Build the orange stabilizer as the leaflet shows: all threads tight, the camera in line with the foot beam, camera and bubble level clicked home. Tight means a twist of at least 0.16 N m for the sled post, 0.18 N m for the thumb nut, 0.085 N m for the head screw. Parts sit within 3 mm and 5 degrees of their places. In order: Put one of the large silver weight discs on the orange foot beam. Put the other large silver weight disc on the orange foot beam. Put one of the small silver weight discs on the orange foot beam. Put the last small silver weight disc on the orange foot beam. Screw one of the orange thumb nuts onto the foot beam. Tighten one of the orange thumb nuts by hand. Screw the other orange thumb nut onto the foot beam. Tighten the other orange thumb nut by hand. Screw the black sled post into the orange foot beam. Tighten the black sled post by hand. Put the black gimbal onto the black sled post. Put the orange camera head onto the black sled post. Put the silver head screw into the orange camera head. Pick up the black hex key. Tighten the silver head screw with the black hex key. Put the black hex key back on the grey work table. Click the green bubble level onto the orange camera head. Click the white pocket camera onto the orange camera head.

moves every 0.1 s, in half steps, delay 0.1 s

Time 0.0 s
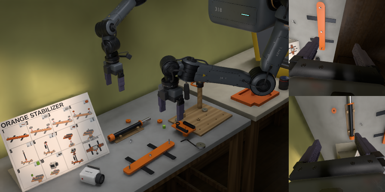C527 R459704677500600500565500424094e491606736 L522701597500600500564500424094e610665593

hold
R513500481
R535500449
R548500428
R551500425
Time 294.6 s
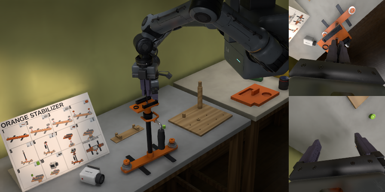C527 R504739701500600500516500401094e538649761 L497679605500600500589500454008e551578558

L502502500500604500500
L502502500500606500500
L502502500500600500500e517470537
L500500500498560500500
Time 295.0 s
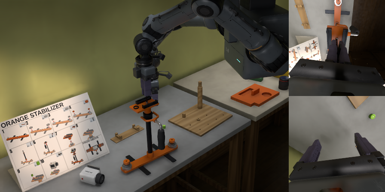C527 R504739701500600500516500401094e538648761 L498679605500600500530500404008e554573564

L500500500
L500500500500502500500
hold
hold
L500500500500490500500
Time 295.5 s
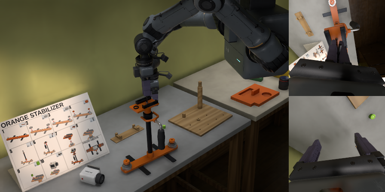C527 R504739701500600500516500401094e538648761 L498679605500600500522500402008e555572565

L500500500500482500500
L500498500500488500500
L500494500
L500492500
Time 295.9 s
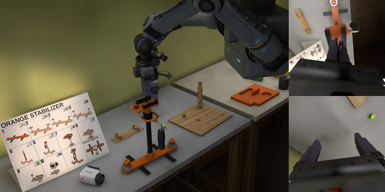C527 R504739701500600500516500401094e538648761 L498679605500600500530500405008e554572565

L500492500500492500500
L500496502500454500500
L498500502500416500500
L498500500500400500500
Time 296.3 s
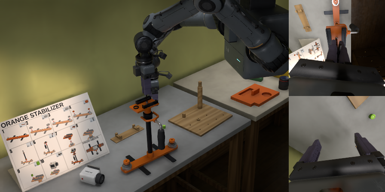C527 R504739701500600500516500401094e538648761 L498678605500600500552500415008e553574562

L498500500500398500500e482532467
L500500500500396500500
L500500500500396500500
L498500500500398500500
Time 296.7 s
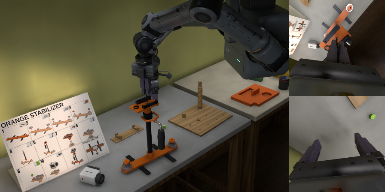C527 R504739701500600500516500401094e538649761 L497678605500600500598500478008e550580556

L498500500500398500500
L500500500498396500500
L500500500498396500500
L498500500500396500500e492516491
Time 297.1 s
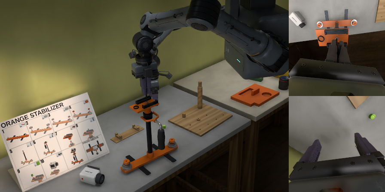C527 R504739701500600500516500401094e538649761 L497678605500600500584500555008e547586553

L498500500500396500500e495510495
L500500500500396500500
L500500500500396500500
L500502498500396500500e495510495
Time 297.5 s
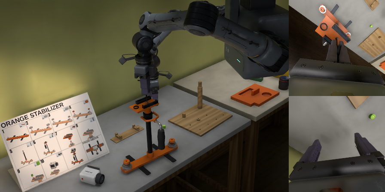C527 R504739701500600500516500401094e538648761 L497678605500600500518500598008e545590551

L500500498500396500500e502494502
L500500500500398500500e502494502
L500500498500396500500e500502498
L502500498500396500500e502500500
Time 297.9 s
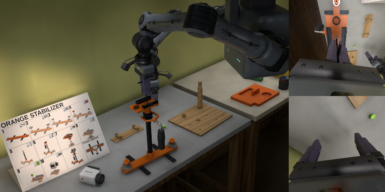C527 R504739701500600500516500401094e538648761 L497678605500600500442500582008e545589551

L502500498500396500500e502500500
L502500500500396500500e500496502
L500500500500396500500
L500500500500396500500e500500500
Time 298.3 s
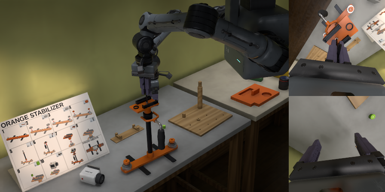C527 R504739701500600500516500401094e538648761 L497678605500600500401500515008e545590550

L502500500500396498500e502498502
L502498502500396500500e503494504
L500500500500404500500e502498500
L500500500500442500500
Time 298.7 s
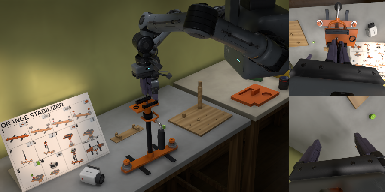C527 R504739701500600500516500401094e538649761 L497678605500600500426500433008e545589551

L500500500502480500500
hold
L500500500500500500500
hold
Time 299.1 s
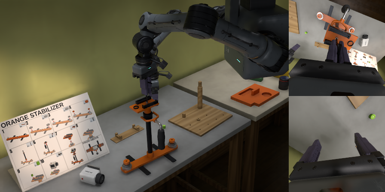C527 R504739701500600500516500401094e538649761 L497678605500600501432501426008e545590550

L500500500
L502500498
hold
hold
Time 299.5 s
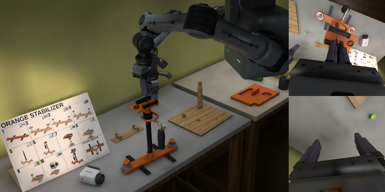C527 R504739701500600500516500401094e538649761 L498678605500600500432500427008e545590550

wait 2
L498500502
hold
L500500500
hold
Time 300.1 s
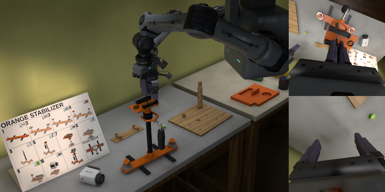C527 R504739701500600500516500401094e538649761 L497678605500600500432500427008e545590550

hold
L500504500
L500506500
L500508500
L500508500
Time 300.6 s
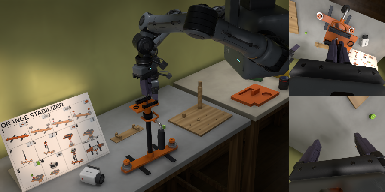C527 R504739701500600500516500401094e538649761 L497679605500600500432500427008e545590550

hold
hold
L500502500500546500500
L500502500500590500500e508478513
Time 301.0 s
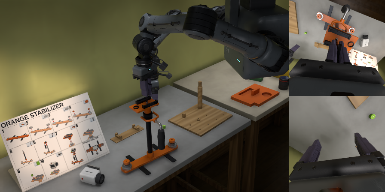C527 R504739701500600500516500401094e538649761 L497679605500600500429500430008e545590550

L500502500500604500500
L498502500500606500500
L498502500500606500500e509476517
L500502500500606502500
